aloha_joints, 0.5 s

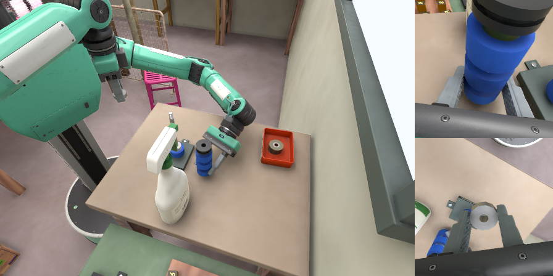R joints 116 8 -78 97 -63 101 -143, 422 81 250, 0 0 -100, -84 54 0, 34. L joints 65 41 -57 82 -59 72 -64, 664 139 41, -5 -87 -50, -100 7 -1, 47. Torso joints 591. Base. Camera 902 -155 614, -40 52 -76, 79 61 0
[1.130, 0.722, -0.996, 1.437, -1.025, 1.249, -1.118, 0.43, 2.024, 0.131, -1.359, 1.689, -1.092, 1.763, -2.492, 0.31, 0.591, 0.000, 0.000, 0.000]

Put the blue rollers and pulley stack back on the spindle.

[1.220, 0.845, -0.946, 1.630, -1.026, 1.203, -0.861, 0.34, 2.024, 0.132, -1.359, 1.689, -1.092, 1.763, -2.492, 0.00, 0.591, 0.000, 0.000, 0.000]
